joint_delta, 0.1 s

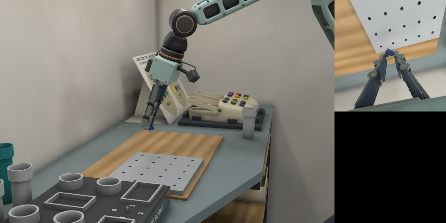R joints -29 27 -9 88 -4 47 25, 613 200 136, 34 0 -94, 1 100 0, 21. Torso joints 234. Base. Camera 258 1241 401, 27 -94 -21, -96 -28 0

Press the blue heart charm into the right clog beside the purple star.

R540450497564504480453488
